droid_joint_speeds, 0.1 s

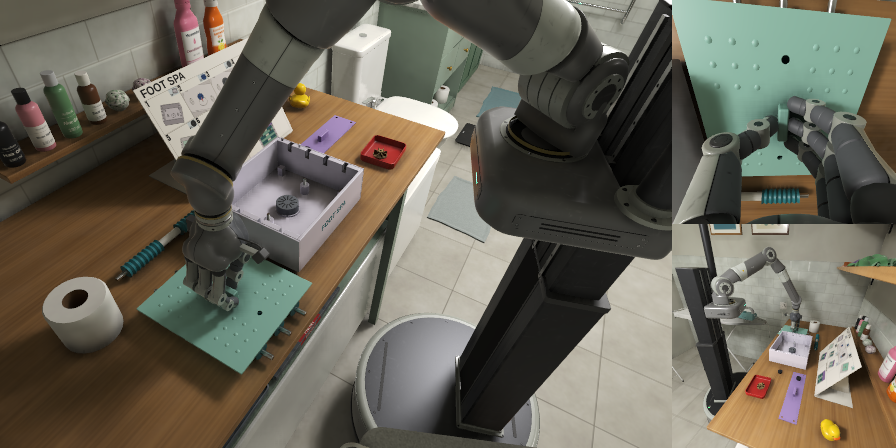R joints -35 55 -17 97 22 36 -82, 587 226 67, 1 4 -100, 32 95 5, 9, tips 0 -18 176, 30 13 178, 0 14 178, -30 11 178. Torso joints 921. Base. Camera 317 683 731, 10 -71 -69, -98 -19 6

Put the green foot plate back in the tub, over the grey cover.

[-0.08, -0.36, -0.14, 0.12, -0.21, 0.29, 0.09, 1.00, 0.000, 0.020, 0.000, 0.000, -0.011, -0.001, 0.000, 0.000, 0.000, 0.000, -0.010, 0.001, 0.000, 0.000, 0.000, 0.00]
